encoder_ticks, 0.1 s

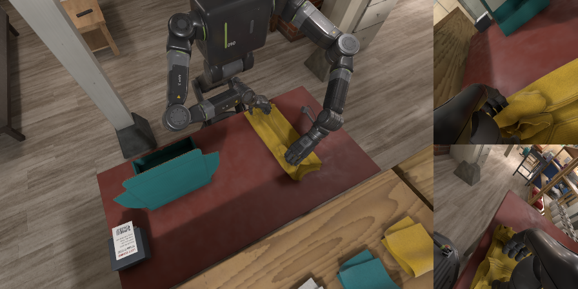R joints 62 31 -101 124 45 -48 16, 235 25 33, -1 -2 -100, 7 100 -2, 47, tips 15 16 124, 21 78 125, 4 78 125, -12 79 121, -28 80 109. L joints 72 24 -91 68 104 -48 -49, 521 37 41, 0 2 -100, -14 99 2, 48, tips 15 -16 124, 21 -78 125, 4 -78 125, -12 -78 122, -28 -80 109. Torso joints 339. Base. Camera 774 -422 932, -45 18 -88, 44 90 -5
2752,2402,895,3463,2565,1497,2228,47,15,16,124,21,78,125,4,78,125,-12,79,121,-28,80,109,2866,2317,1008,2822,3234,1499,1489,48,15,-16,124,21,-78,125,4,-78,125,-12,-78,122,-28,-80,109,339,0,0,2048

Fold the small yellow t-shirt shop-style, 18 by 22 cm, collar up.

2759,2389,889,3457,2563,1497,2240,47,15,15,124,21,78,125,4,78,125,-12,79,121,-28,80,109,2865,2327,1010,2827,3236,1496,1484,47,15,-15,124,21,-78,125,4,-78,125,-13,-78,122,-28,-80,109,339,0,0,2048
